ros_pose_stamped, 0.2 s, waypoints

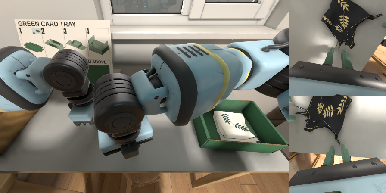R 355 41 817, 1 0 -100, 32 -95 0, 22. L 444 161 815, 0 0 -100, -100 -4 0, 24. Base. Head 0 46. Camera 241 0 1153, 70 0 -72, 0 -100 0
right_pose: {position: {x: 0.3548, y: 0.0411, z: 0.8169}, orientation: {x: 0.987, y: 0.163, z: 0.007, w: 0.001}}
right_gripper: {position: 0.0220}
left_pose: {position: {x: 0.4445, y: 0.1614, z: 0.8154}, orientation: {x: 0.720, y: -0.694, z: 0.000, w: 0.002}}
left_gripper: {position: 0.0239}
base: {forward: 0.0000, left: 0.0000, turn_left: 0.000}
head: {pan: -0.001, tilt: 0.799}

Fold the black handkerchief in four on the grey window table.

right_pose: {position: {x: 0.3558, y: 0.0411, z: 0.8289}, orientation: {x: 0.987, y: 0.162, z: 0.007, w: 0.002}}
right_gripper: {position: 0.0350}
left_pose: {position: {x: 0.4445, y: 0.1614, z: 0.8254}, orientation: {x: 0.720, y: -0.694, z: 0.000, w: 0.002}}
left_gripper: {position: 0.0329}
base: {forward: 0.0000, left: -0.0001, turn_left: 0.000}
